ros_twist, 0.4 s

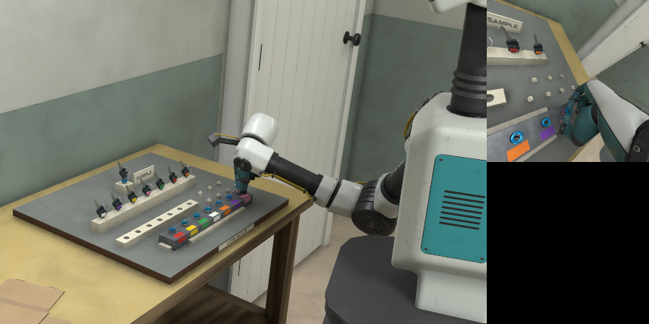R 465 -511 53, 0 0 -100, 41 -91 0, 3, tips 17 33 106, 19 59 108, 6 44 66, -10 41 60, -22 41 54. Base. Camera 79 1024 773, 23 -90 -38, -96 -28 9

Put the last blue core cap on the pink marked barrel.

twist: {linear: {x: 0.001, y: 0.001, z: -0.021}, angular: {x: 0.00, y: 0.00, z: 0.00}}
gripper: {position: 0.001}
thumb: {thumb_x: 0.000, thumb_y: 0.000, thumb_z: 0.000}
index: {index_x: 0.000, index_y: 0.000, index_z: 0.000}
middle: {middle_x: 0.000, middle_y: 0.000, middle_z: 0.000}
ring: {ring_x: 0.000, ring_y: 0.000, ring_z: 0.000}
little: {little_x: 0.000, little_y: 0.000, little_z: 0.000}
cmd_vel: {linear: {x: 0.000, y: 0.000}, angular: {z: 0.000}}
